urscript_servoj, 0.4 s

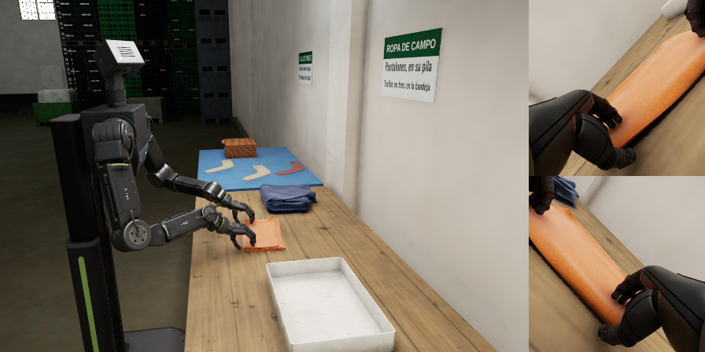R joints 5 24 -41 102 -18 -48 51, 483 -99 820, 30 4 -95, 95 12 30, 38, tips 13 14 104, 17 65 105, 3 66 106, -10 66 102, -23 67 92. L joints 8 26 -39 98 -4 -39 38, 505 107 820, 29 -9 -95, -92 26 -31, 38, tips 13 -15 104, 18 -65 105, 4 -65 105, -10 -66 102, -23 -67 91. Torso joints 813. Base. Camera 366 -1405 1470, 14 95 -28, 99 -15 -1
servoj([0.0858, 0.4175, -0.7166, 1.7789, -0.3157, -0.8312, 0.8916]) # right
rq_move(134) # right
set_thumb([0.013, 0.014, 0.104]) # right
set_index([0.017, 0.065, 0.105]) # right
set_middle([0.003, 0.066, 0.106]) # right
set_ring([-0.010, 0.066, 0.102]) # right
set_little([-0.023, 0.067, 0.092]) # right
servoj([0.1482, 0.4625, -0.6866, 1.7090, -0.0674, -0.6770, 0.6548]) # left
rq_move(135) # left
set_thumb([0.013, -0.015, 0.104]) # left
set_index([0.018, -0.065, 0.105]) # left
set_middle([0.004, -0.065, 0.105]) # left
set_ring([-0.010, -0.066, 0.102]) # left
set_little([-0.023, -0.067, 0.091]) # left
set_torso([0.813])
set_base([0.000, 0.000, 0.0000])

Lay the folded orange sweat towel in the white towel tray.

servoj([0.0643, 0.3973, -0.6992, 1.7474, -0.4075, -0.7573, 0.9359]) # right
rq_move(162) # right
set_thumb([0.013, 0.017, 0.105]) # right
set_index([0.017, 0.060, 0.105]) # right
set_middle([0.003, 0.061, 0.106]) # right
set_ring([-0.010, 0.057, 0.102]) # right
set_little([-0.023, 0.060, 0.092]) # right
servoj([0.1239, 0.4376, -0.6616, 1.6741, -0.1402, -0.5948, 0.6765]) # left
rq_move(171) # left
set_thumb([0.013, -0.020, 0.104]) # left
set_index([0.018, -0.058, 0.105]) # left
set_middle([0.004, -0.058, 0.105]) # left
set_ring([-0.010, -0.059, 0.102]) # left
set_little([-0.024, -0.060, 0.091]) # left
